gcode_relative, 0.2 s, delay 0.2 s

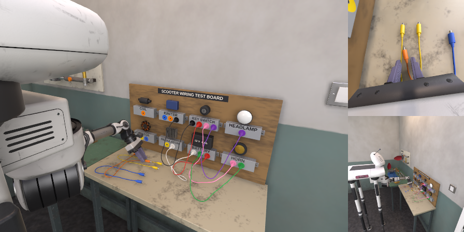R 803 208 19, 15 -55 -82, -97 -26 0, 26. Base. Camera 84 -361 563, 84 44 -30, 47 -88 3

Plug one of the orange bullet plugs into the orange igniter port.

G91 G1 X1.5 Y-5.5 Z-1.0 A0.0 B0.0 C0.0 S22.9
